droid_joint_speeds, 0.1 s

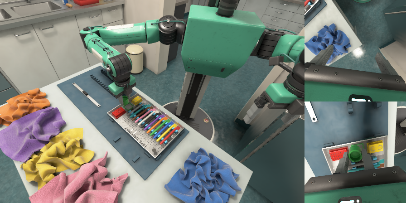R joints 60 74 -56 125 91 -105 -10, 418 -380 74, -13 -4 -99, -86 51 9, 33. L joints 109 35 -87 102 -72 100 -96, 540 128 251, 0 1 -100, -25 97 1, 110. Torso joints 560. Base. Camera 883 -165 598, -67 -12 -73, -22 97 5

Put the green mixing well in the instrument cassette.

[-0.14, -0.01, -0.07, 0.04, -0.15, 0.14, 0.03, 0.79, 0.00, 0.00, 0.00, 0.00, 0.00, 0.00, 0.00, 0.00, 0.000, 0.000, 0.000, 0.00]
